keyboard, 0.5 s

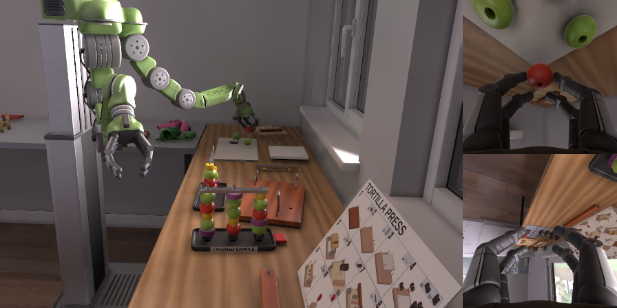R -246 337 946, 25 72 -65, 93 0 36, 44, tips 18 -30 147, 18 30 147, -18 30 146, -18 -30 147. L 121 496 2158, 37 85 38, -71 0 71, 37, tips 19 26 146, 18 -27 146, -18 -18 144, -18 18 144. Base. Camera 585, 1 29 96, 100 -2 0

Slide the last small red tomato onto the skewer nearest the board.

L> a25 r40 s108 e6 x15
